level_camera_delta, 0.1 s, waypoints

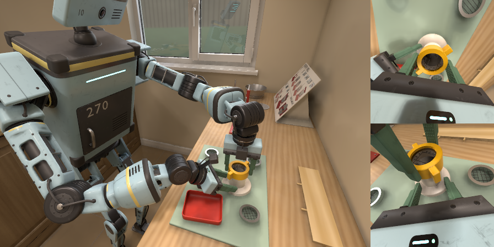R 139 500 460, 83 52 22, 26 1 -97, 57. L 171 450 469, 1 100 1, 96 0 -30, 68. Base. Camera 537, -1 49 87, 100 3 0

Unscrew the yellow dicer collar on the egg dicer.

R499511500499500503499 L502501499499478498512 B500500500
